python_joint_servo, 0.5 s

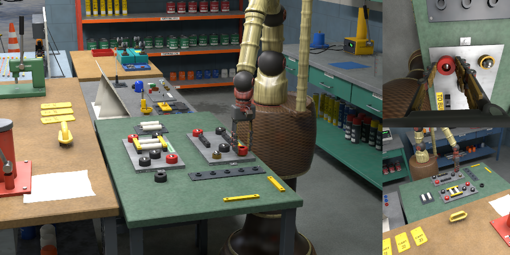R joints -49 4 42 107 0 28 142, 313 331 49, 0 0 -100, 100 -5 0, 46. Torso joints 248. Base. Camera 1176 2330 832, -29 -91 -31, -95 31 0
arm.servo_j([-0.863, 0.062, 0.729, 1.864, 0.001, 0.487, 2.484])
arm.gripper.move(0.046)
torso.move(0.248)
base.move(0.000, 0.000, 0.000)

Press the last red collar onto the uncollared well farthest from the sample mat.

arm.servo_j([-0.862, 0.079, 0.743, 1.857, 0.001, 0.462, 2.483])
arm.gripper.move(0.038)
